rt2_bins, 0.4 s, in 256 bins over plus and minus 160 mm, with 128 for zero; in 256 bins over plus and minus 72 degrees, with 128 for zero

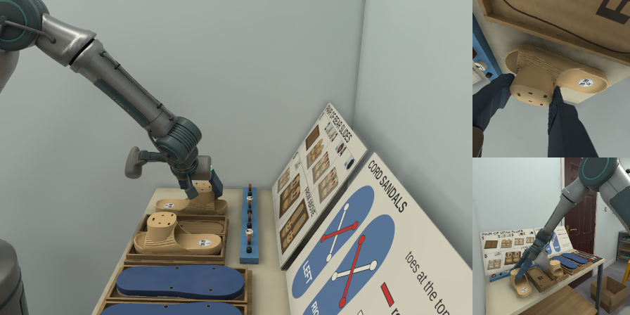R 590 -89 56, 38 53 -76, -81 59 0, 61. Base. Camera 111 -1013 517, 52 78 -34, 83 -56 0

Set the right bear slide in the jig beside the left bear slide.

0 128 127 138 127 128 127 117 128 128 128
